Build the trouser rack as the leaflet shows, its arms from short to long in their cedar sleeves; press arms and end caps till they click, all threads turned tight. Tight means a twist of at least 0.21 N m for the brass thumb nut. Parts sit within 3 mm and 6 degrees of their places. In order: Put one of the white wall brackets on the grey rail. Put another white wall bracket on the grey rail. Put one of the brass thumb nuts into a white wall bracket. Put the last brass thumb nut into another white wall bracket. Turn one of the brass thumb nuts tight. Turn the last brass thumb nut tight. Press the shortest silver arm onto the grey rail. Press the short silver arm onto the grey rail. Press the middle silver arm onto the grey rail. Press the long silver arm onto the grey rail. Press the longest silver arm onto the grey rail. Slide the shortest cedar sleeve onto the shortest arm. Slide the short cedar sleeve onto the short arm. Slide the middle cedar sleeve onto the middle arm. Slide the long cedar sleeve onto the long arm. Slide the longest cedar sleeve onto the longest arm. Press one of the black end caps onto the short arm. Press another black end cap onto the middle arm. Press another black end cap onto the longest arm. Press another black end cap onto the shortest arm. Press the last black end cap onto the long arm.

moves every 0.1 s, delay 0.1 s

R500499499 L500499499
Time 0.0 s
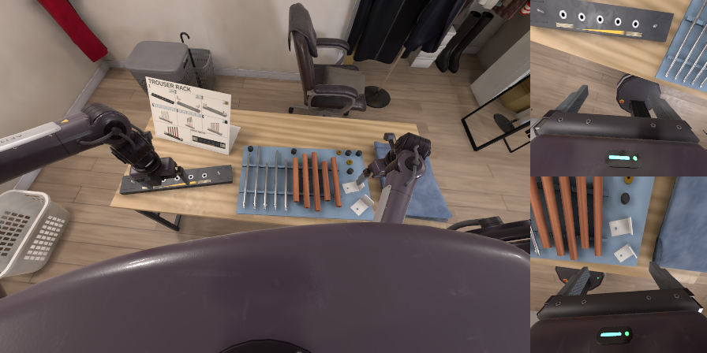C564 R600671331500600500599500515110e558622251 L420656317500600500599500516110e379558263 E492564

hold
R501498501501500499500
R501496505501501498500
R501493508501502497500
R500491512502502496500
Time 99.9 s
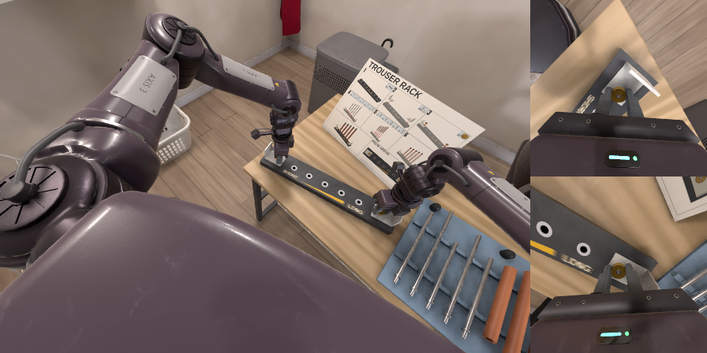C560 R596665311500600500599500484025e613573243 L512665364500600500516500599025e457550339 E531560

R500500499501556500500e499500502 L501499499500555499500
R500500499501552500500 L501499499500551499500
R500500499501532500500 L501499499500532499500
L501499499500511500500
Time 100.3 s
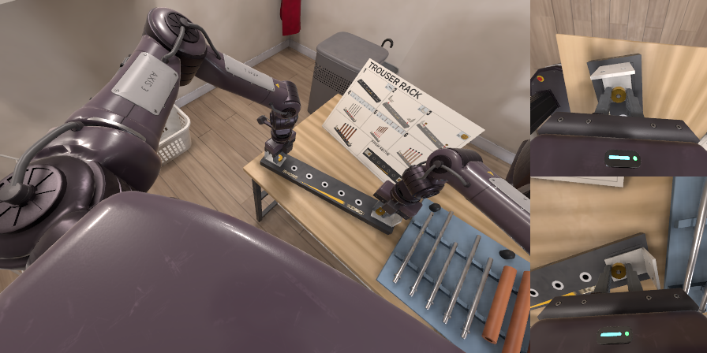C560 R596665311500600500564500423025e613573243 L512665364500600500577500564025e459548339 E531560

hold
R500500499500500500500
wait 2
R500500499500500500511 L501499499500500500511
hold
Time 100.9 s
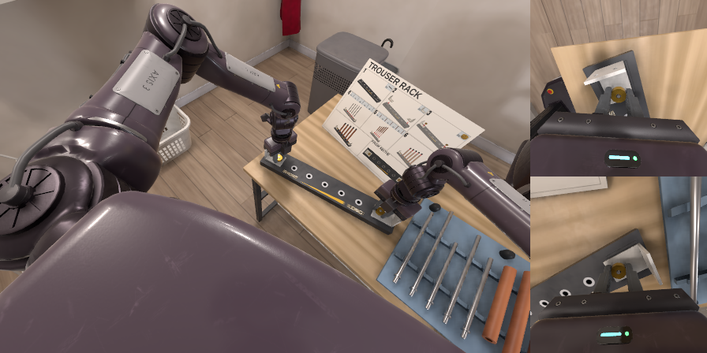C560 R596665311500600500556500417025e613574242 L512665364500600500583500556025e460547339 E531560

hold
L500499499500499500500
hold
hold
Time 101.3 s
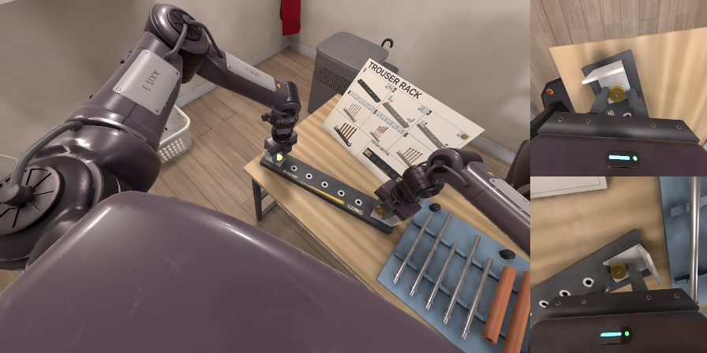C560 R596665311500600500556500417036e613574242 L512665364500600500583500556036e459547339 E531560

R499498499501497500500 L499499499500496500500
R499499499501480500500 L499499499500476500500
R499499499500462500500 L499500499500456500500
R499499500500454500500 L499500499500447500500
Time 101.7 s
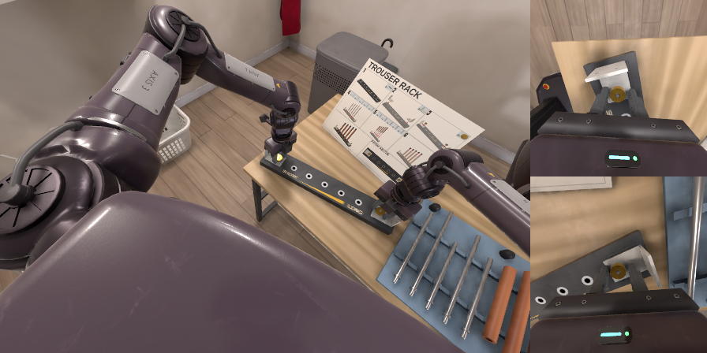C560 R596665311500600501572500431036e613573242 L512665364500600500566500575036e457550339 E531560

R500499500500452500500e500489508 L499500499500445500500
R500499499500453499500 L499499499500444500500
R499499499500453499500 L499499499500445500500
R499499498500453500500 L500499499500445500500
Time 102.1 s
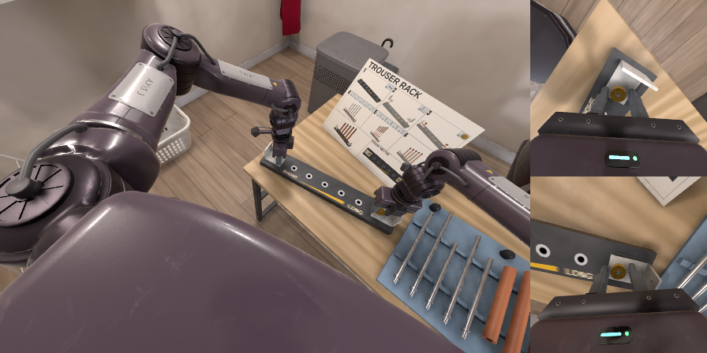C560 R596665311500600500600500496036e614568244 L512665364500600500488500599036e453556338 E531560

R500499499500453500500 L500499499500445500500
R500499499500453500500e499489508 L500499499500445500500
R499499499500453500500 L500499499500445500500
R500499499500453499500 L499500499500445500500e500511498
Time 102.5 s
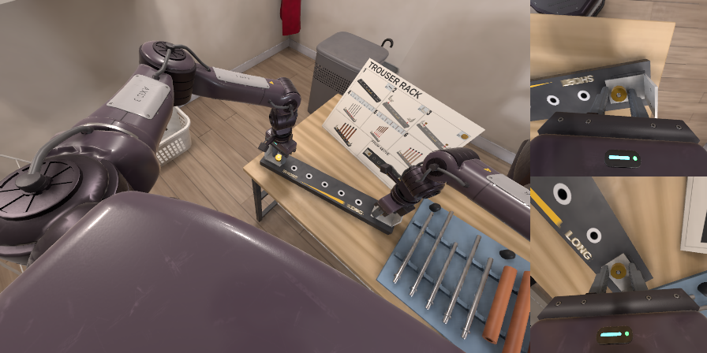C560 R596665311500600500578500563036e614564246 L512665364500600500418500557036e451561338 E531560

R500499499500452499500 L499500499500445500500
R500499499500453500500 L500499499500445500500
R500499499500453500500 L499499499500445500500
R500499499500453500500e497488508 L500499499500445500500
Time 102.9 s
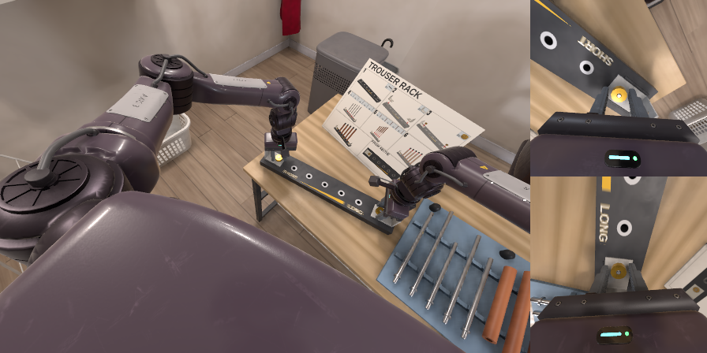C560 R596665310500600500516500599036e614560248 L512665364501600500403501476036e449566336 E531560

R499499499500453500500 L500499499500445500500
R499499499500453500500 L500499499500445500500e503508498
R500500499500453500500 L499500499499445500500
R500499499500453500500 L500499498499445500500
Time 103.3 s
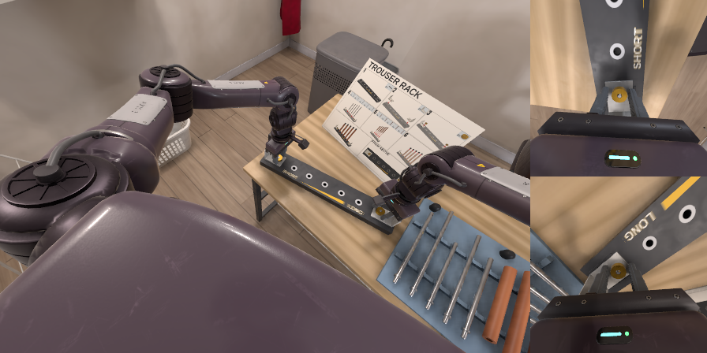C560 R596665310500600500447500585036e613554250 L512665364501600500453501412036e448570335 E531560

R500499499500453499500 L500499499500445501500
R500499499500453499500e493487511 L500499499500445500500
R500499499500453500500e496493507 L499500498500445500500e502502499
R499499499500452500500e498499504 L499499499500445500500
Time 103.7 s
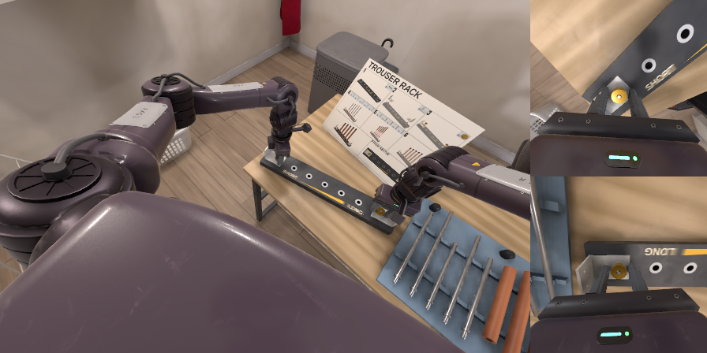C560 R596665311501600500404501528036e611550253 L512665364500600500535500406036e448574334 E531560

R500500498500453500500e499502502 L500499499500445500500e504500501
R500499499500453500500e499502502 L500499498500444500500
R500499499500456500464e498500503 L500498499500448500464
R500499499500473500500 L499500499499468500500
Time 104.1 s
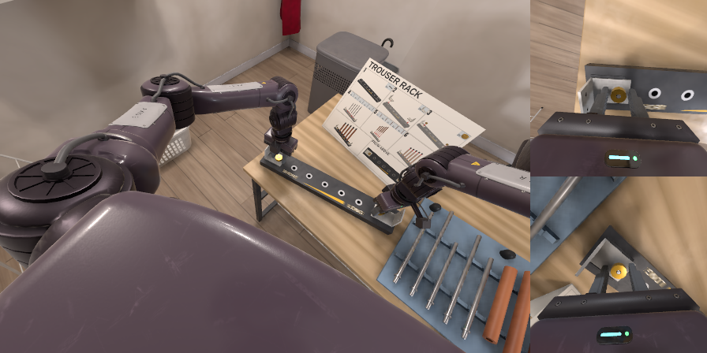C560 R596665311501600500409501458036e611549253 L512665364500600500593500463036e448575334 E531560

R500499499500491500500
L500499499
hold
hold
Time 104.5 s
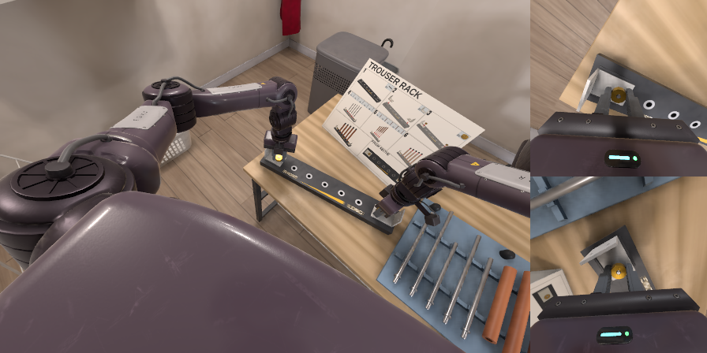C560 R596665310500600500417500444025e611549253 L512665364500600499598500481025e448575333 E531560

R500500499500503500500 L500499499501504500500
R500500499500520500500 L500499499501524500500
R500500499500539500500 L500499499500546500500
R500500499500547500500 L500499499500556500500e506488505
